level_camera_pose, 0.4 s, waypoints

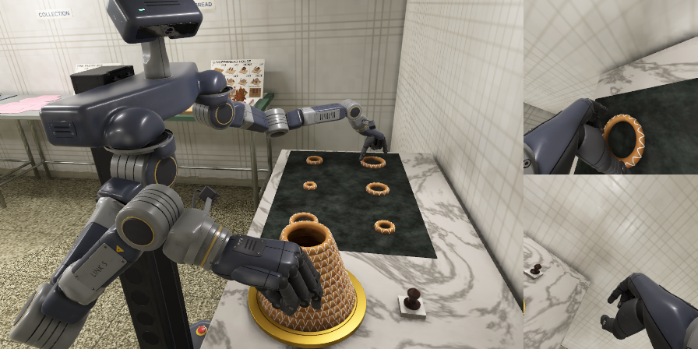R 34 374 361, 42 90 -9, 88 -43 -18, 12, tips 15 28 124, 15 67 126, 7 43 74, -10 40 66, -22 39 59. L 432 579 1339, 0 100 0, -94 0 -34, 72, tips 15 13 123, 15 -106 124, 6 -43 74, -10 -40 66, -22 -39 59. Base. Camera 617, -2 43 90, 100 5 0
R509594340542590491588457482012t500500500i500500500m500500500r500500500l500500500 L608645585500600500406500466072t500500500i500500500m500500500r500500500l500500500 B500500500

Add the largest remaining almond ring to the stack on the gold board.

Rm500499499l501501499 L608650585500600500406500466072m500500499r500500499
